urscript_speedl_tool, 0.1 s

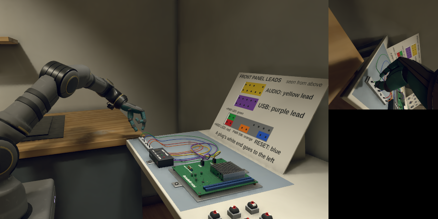R -107 279 999, 21 91 -37, 96 -12 24, 6, tips 12 26 105, 13 53 105, 5 36 63. Base. Camera 1108, 0 20 98, 100 2 0

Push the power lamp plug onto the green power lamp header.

speedl(in_tool([-0.004, -0.001, 0.067, 0.01, -0.10, -0.02]), a=5)
rq_move(236)
set_thumb([0.000, 0.000, 0.000])
set_index([0.000, 0.000, 0.000])
set_middle([0.000, 0.000, 0.000])
set_base([0.000, 0.000, 0.00])
